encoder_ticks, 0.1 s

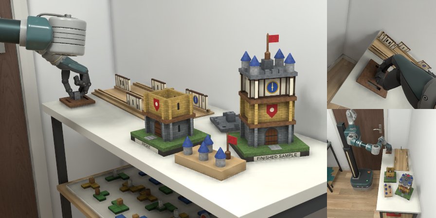R joints 80 24 -97 108 41 -83 93, 526 38 33, 0 1 -100, 100 -5 0, 14, tips 16 31 124, 24 59 125, 7 60 125, -10 40 60, -21 40 55. Torso joints 612. Base. Camera -111 -1461 438, 53 80 -28, 83 -56 -4
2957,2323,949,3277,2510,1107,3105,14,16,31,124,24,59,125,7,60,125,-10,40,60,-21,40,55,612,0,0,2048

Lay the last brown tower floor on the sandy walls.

2970,2340,962,3293,2527,1099,3093,0,17,48,119,23,51,123,6,51,122,-10,40,58,-21,40,53,612,0,0,2048
